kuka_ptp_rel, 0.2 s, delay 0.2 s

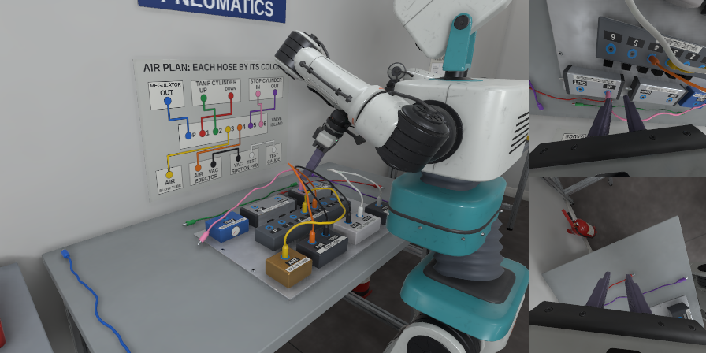R joints 100 79 -85 102 -84 104 -33, 401 -438 171, 0 0 -100, -85 53 0, 36. L joints 117 -3 -116 98 -91 72 -62, 468 -23 110, 43 15 -89, -33 94 0, 27. Torso joints 372. Base. Camera -167 799 462, 67 -66 -33, -70 -71 1

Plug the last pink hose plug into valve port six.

R: PTP_REL {A1 -0.01, A2 0.02, A3 -0.01, A4 0.11, A5 -0.01, A6 -0.03, A7 0.08}
L: PTP_REL {A1 2.02, A2 5.54, A3 -2.09, A4 2.21, A5 2.21, A6 0.91, A7 2.98}
L: GRIP(36.4)
